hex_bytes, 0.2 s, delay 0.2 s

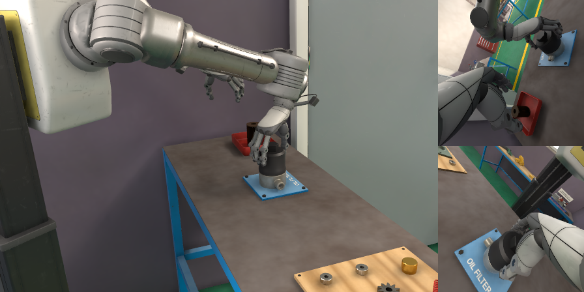R 132 524 1274, 0 100 0, -77 0 -63, 85, tips 10 1 134, 25 102 136, 7 102 135, -12 102 131. L -7 392 1508, 10 92 37, -96 0 27, 79, tips 11 -3 134, 25 -99 135, 7 -99 136, -11 -99 131. Base. Camera 624, -2 35 94, 100 6 0

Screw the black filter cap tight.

8008008008008008006487EE8137FE80182E7FF8008407F580081D8008008008008008008003AC800800800800800800800800800800800800800800800
